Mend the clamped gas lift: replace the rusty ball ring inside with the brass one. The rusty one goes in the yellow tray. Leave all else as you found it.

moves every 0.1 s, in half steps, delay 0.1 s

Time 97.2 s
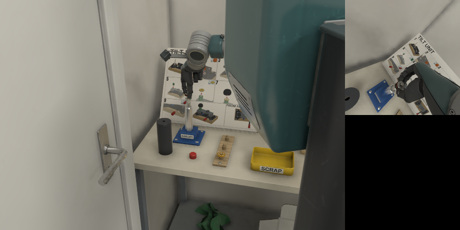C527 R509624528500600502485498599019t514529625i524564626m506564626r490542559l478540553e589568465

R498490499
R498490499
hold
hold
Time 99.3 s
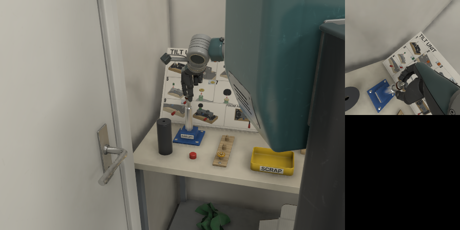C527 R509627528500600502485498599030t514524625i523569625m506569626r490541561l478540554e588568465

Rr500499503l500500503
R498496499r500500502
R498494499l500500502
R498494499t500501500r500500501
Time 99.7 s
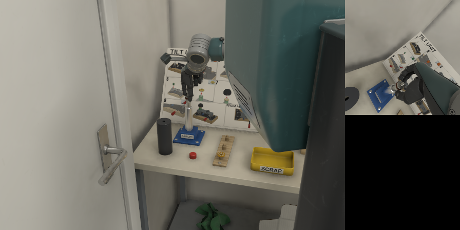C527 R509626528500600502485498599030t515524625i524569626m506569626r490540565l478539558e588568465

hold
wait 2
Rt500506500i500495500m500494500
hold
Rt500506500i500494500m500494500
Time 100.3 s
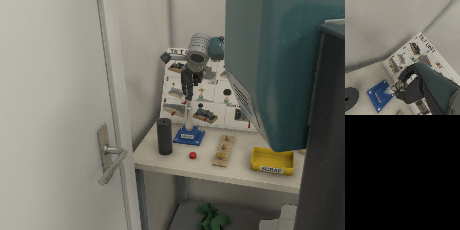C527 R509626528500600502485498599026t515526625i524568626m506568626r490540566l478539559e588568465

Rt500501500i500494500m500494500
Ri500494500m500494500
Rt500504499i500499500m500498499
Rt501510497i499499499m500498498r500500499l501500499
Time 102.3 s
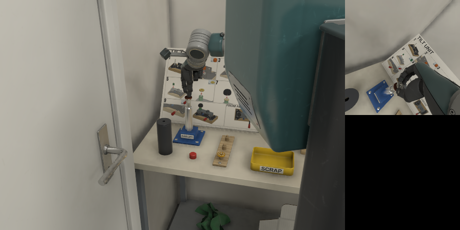C527 R509623528500600502485498599015t515531625i523562625m506561625r490542557l478541552e589567465

R499498497
hold
hold
hold
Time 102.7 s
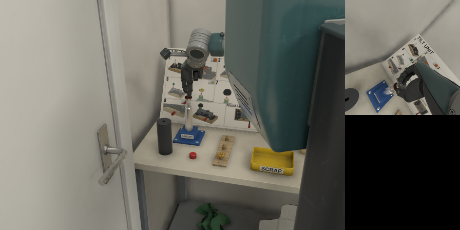C527 R509623528500600502485498599015t515531625i523562625m506561625r490542557l478541552e589567465

R499480497
R500464496
R511462486
R527478472
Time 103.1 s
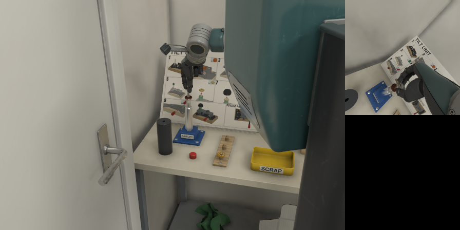C527 R510617528500600503485497599014t515532624i523561625m506561625r490542557l478541552e591565466

R548498457
R563518445i500499500m500498499l500500501e577512487
R567534443t499496502i501502502m500500501r500498509l501498508
R543526461t499499502i501499501m500497501
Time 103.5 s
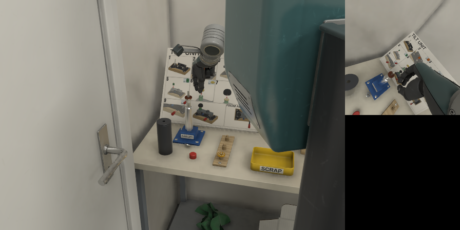C527 R520619519499600503485497599003t516539623i523558624m506558624r490542557l478541552e602567465

Ri501497501
Rt500504500i500495500m500495500r500500502
R497500498500500500500t500505500m500495500
Rt507504500i501505502m501499501
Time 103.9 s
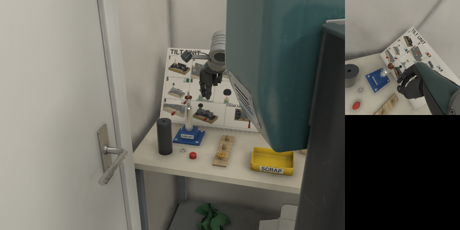C527 R524621516499600503485497599000t515539624i524555626m506554625r490540566l479539559e608568463

Rt529515494i505534502m501514506r500497508l500499503
Rt543529481i506566489m501559504r498515541l498502521
Rt539542467i505570476m499582488r493563552l491528542
Rt514546459i500549474m497577471r493597525l483572529
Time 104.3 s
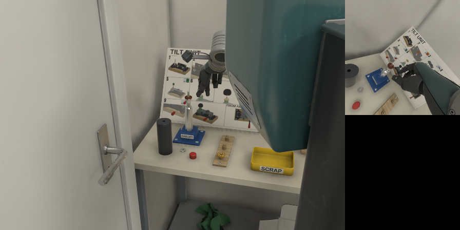C527 R524622516499600503485497599030t561568607i530618618m507609630r488557610l478543585e608568463

Rt496535468i496522483m497540476r495581493l483575505
Rt495516484i496506494m498513489
Rt495504497i496496504m499498501r500510492l499512493
Rt497491508i492472520m499475515r501488508
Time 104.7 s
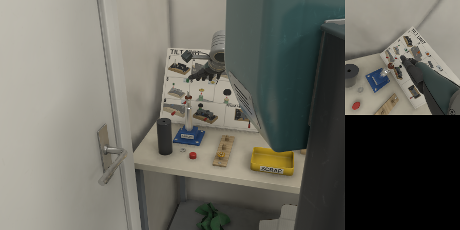C527 R524621516499600503485497599027t560601576i527639602m504648607r482637604l461617591e608568463

Rt491477512i490438526m500424512r503446516l503476512
Rt482464509i494422516m502404475r506411489l511437502
Rt470456498i499440502m502430455r506423457l514429473
Rt474465493i501469496m502474461r503462449l510453460
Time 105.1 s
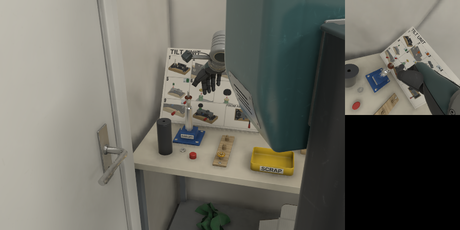C527 R524622516499600503485497599000t544573588i517568629m505554604r488559609l471567601e608568463

Rt484480494l506487468
Rt494493498i500495498m500499494r501500491l503499487
Rt498498499i500498500m500500495r500500497l501500495
R491510487t497498498i500499500l501500498
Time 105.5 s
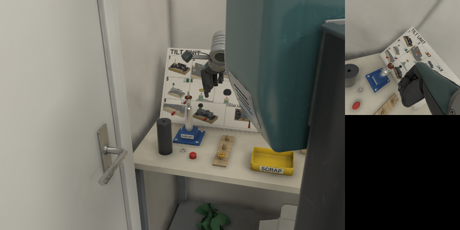C527 R524621516499600503485497599000t524546582i517547624m506543576r490540567l477538561e608568463

R483526470i500499500r500500499
R474546448i500499500
R469562433
R461574435
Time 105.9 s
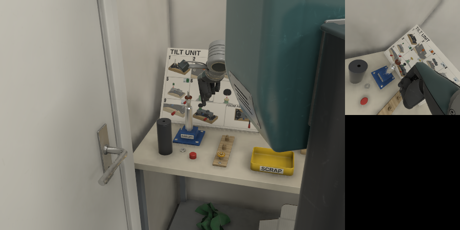C527 R520630507499600503485497599000t521544580i517547624m506544574r490540566l478539560e606574460

R451584450e454542483
R443588478e436536486
R436590507e421532486
R446584522
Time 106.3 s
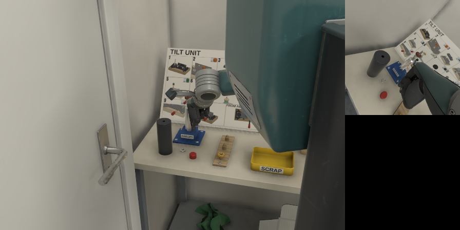C527 R511646501499600503485497599000t521544580i517547624m506544574r490540566l478539560e598581458

R460576527500500500500
R479562518
R493546507
R500526500
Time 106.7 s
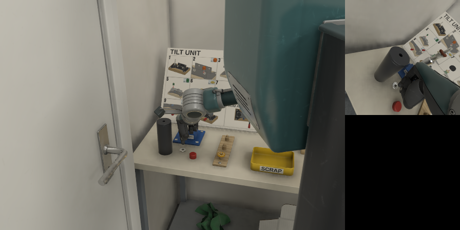C527 R503661506500600502485498599000t521544580i517547624m506544574r490540566l478539560e584586454

hold
hold
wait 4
R500500500
R502500501
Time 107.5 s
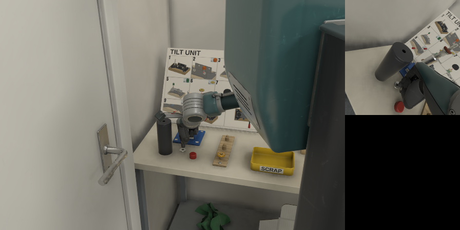C527 R503663506499600502485497599000t521544580i517547624m506544574r490540566l478539560e582588453

hold
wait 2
R498500496
R495502497
R490506496
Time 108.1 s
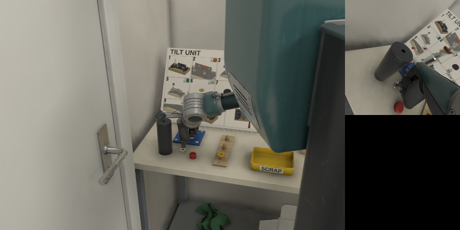C527 R503663506499600502485498599000t521544580i517547624m506544574r490540566l478539560e583588453

R490508496
R493508496501500498500
R495508497
R497510498
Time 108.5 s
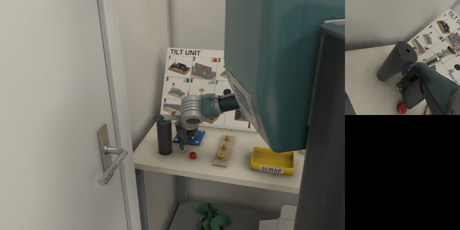C527 R502665506500600503485497599000t521544580i517547624m506544574r490540566l478539560e580588452

R501512498
R499498497
Ri500502501
hold
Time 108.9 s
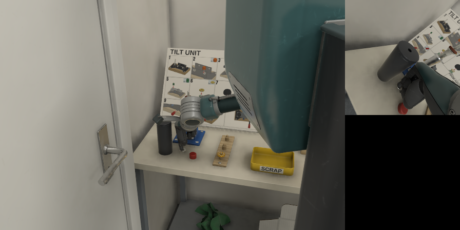C527 R502666506500600503485497599000t521544580i517547624m506544574r490540566l478539560e580588452

R501500498
hold
hold
Ri499501500
R508500498
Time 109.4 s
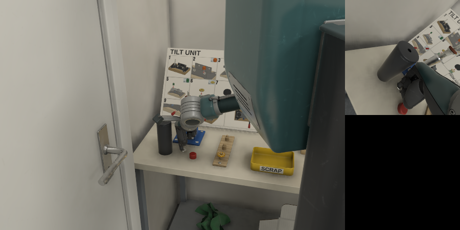C527 R502666506500600503485497599000t521544580i518548625m506544574r490540566l478539560e580589452

R518500497i500499500
R527500498
R530500498i499500500
R532500499i500501500
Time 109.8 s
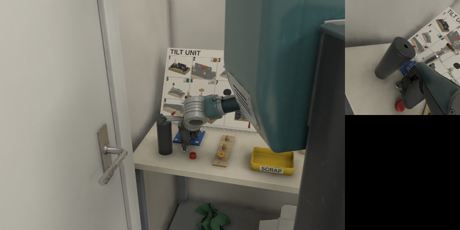C527 R505666506500600503485497599000t521544580i517547624m506544574r490540566l478539560e583589452

R530502498
R527502498
R529502499i499503501
R530502498i499504502
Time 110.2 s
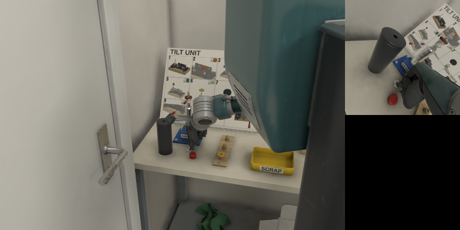C527 R512666506500600503485497599000t521544580i518547624m506544574r490540566l478539560e590589452

R532502499
R530502498i500501500
R530502498i500499499
R528500497
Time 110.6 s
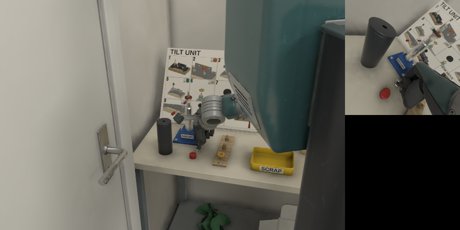C527 R519666506500600503485497599000t521544580i517547624m506544574r490540566l478539560e597589451

R527500498
R518500497
R507500497i500502501
hold
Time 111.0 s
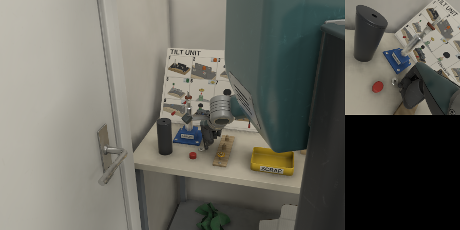C527 R524666506500600503485497599000t521544580i518545624m506544574r490540566l478539560e601589451

hold
R498492499
R496486500
R486490500
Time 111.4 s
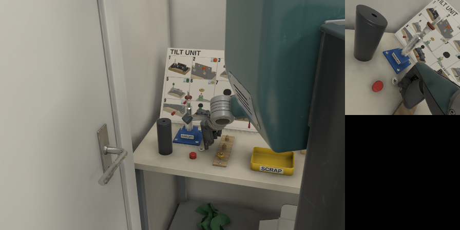C527 R524666506500600503485497599000t521544580i518547624m506544574r490540566l478539560e601589451

R474498500
R479506499
R489508498
R499508497
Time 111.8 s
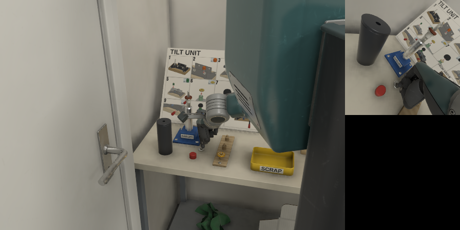C527 R520665506500600503485497599000t521544580i518547624m506544574r490540566l478539560e598589451

R499504497
R505504496
R511504498i499501500
R517504496
